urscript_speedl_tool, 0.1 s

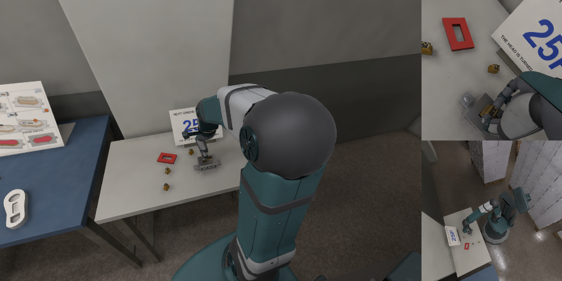R -23 539 454, 16 90 -42, -30 44 85, 0, tips 18 49 120, 16 73 108, 6 44 75. Base. Head -27 44. Camera 1423, 0 69 72, 100 0 0

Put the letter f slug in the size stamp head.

speedl(in_tool([-0.006, 0.002, 0.003, -0.09, 0.00, 0.00]), a=5)
rq_move(255)
set_thumb([0.000, 0.000, 0.000])
set_index([0.000, 0.000, 0.000])
set_middle([0.000, 0.000, 0.000])
set_base([0.000, 0.000, 0.00])
set_head([0.00, 0.00])
